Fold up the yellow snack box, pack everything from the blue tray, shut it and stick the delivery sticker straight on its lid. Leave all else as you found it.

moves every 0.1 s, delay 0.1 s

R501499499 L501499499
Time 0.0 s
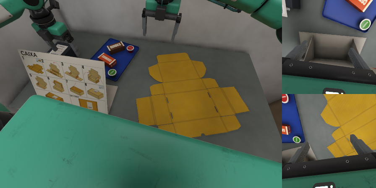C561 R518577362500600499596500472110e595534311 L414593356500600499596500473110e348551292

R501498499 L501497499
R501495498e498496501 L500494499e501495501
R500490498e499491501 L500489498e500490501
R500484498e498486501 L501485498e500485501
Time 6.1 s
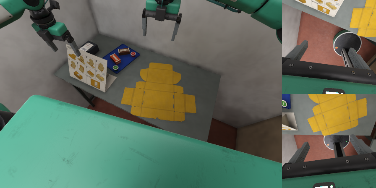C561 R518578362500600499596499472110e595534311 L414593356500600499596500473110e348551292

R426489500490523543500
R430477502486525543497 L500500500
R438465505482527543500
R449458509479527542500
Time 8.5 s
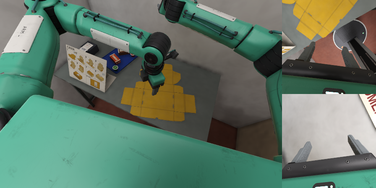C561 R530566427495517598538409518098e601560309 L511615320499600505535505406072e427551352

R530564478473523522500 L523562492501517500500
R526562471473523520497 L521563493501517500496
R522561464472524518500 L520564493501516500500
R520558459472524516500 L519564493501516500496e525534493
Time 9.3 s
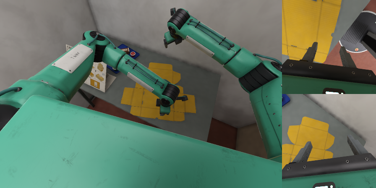C561 R551618399521587545592467519095e601579306 L531668313500600507488507401060e453581348

R503544440472521510500e500525491
R500548447475518511500 L498499500
R500556455479514512500
R501562460484511512500
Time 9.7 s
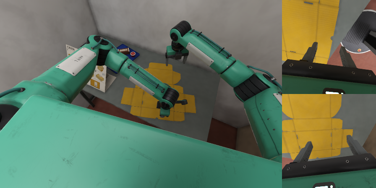C561 R553637375514599501599486499092e603590301 L532671313502600507485507401060e454583348

R502563460486509512500
R501558460487509511497
R500535474492506507500
R499511490
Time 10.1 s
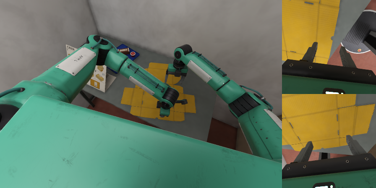C561 R553663358495597478599502486089e604607290 L532671313502600507485507401060e453583348

R499499499500500500500
R499499500
hold
hold
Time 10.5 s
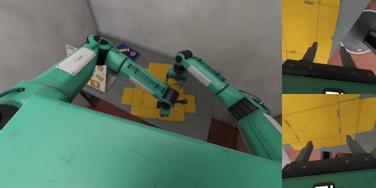C561 R553666356493597476599503484089e605609289 L532671313502600507485507401060e453583348

hold
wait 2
R498498499 L498499498
hold
R499498498 L499499499
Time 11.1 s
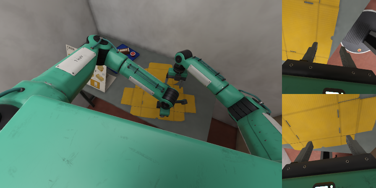C561 R553666356493597476599503484089e605609289 L531671313502600507485507401060e453583348

hold
hold
R489518498499500499500e488503505 L507516501
R480538497498499499500 L512534503
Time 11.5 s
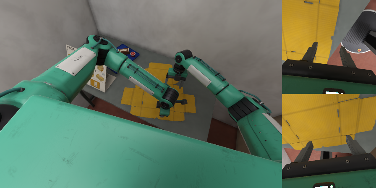C561 R553667356493597476599503484089e605609289 L532672313502600507485507401060e453583348

R483550497497499499500 L509544502
R493552499497499499500 L504545501501499500500
R498554499 L500547499e508525487
R500550499500499499500 L499544499e507523487
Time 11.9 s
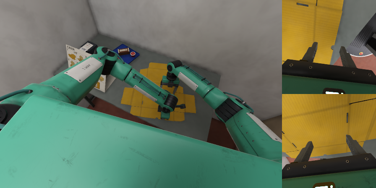C561 R547688355495596471599501485089e595614290 L535691314501600507485507401060e458593343

R501539498500500499500 L500533499e505518490
R500526499 L500521499
R500516500 L500512500
R500512499 L499508499
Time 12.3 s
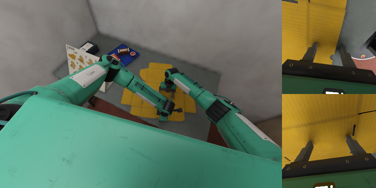C561 R547703355495595471599500485089e586618291 L535704314501600507486508401060e460601339

R499509499
hold
hold
R500511496 L501502508
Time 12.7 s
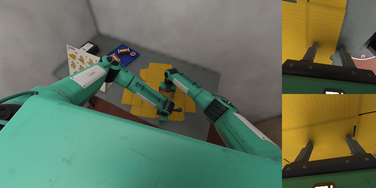C561 R548704356496596471599500485089e584618293 L536704316501600507485507401059e461602340

R501513493 L502499515
L502498517
R501513492 L502497510
L501493508
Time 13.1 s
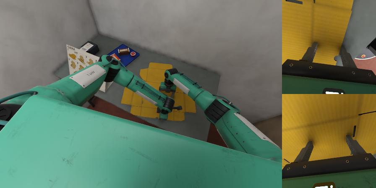C561 R548704356496596472599500485089e585618292 L536704318501600506485506401062e460601340

L501489508
L501485509
L501481509
L502478512e498484508
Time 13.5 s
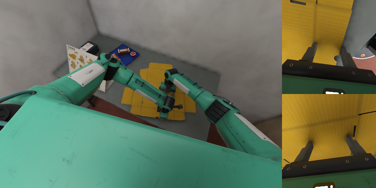C561 R548704356496596473599500485089e586618292 L536700319501600506485506401062e460599341

L502479510503500500484e499483508
L500490494509500499500
L492504478516499498476
L468516476517500497500
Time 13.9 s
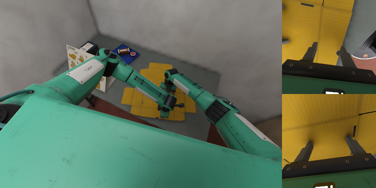C561 R548704355496596472599500485089e586618291 L536695318502599514486514402060e460595343

L448521490515500497500e473513499
R501513493 L459516504509500499500
L486504512
L501489513498500501500
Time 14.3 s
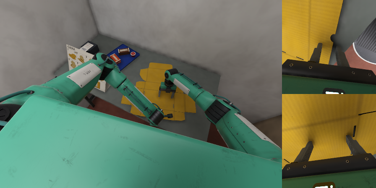C561 R548704356496596472599500485089e587618291 L521701315505595531486532406036e454600342

L503478510496500501500
L503472513
L503474518499500500500
L504480525e495479509
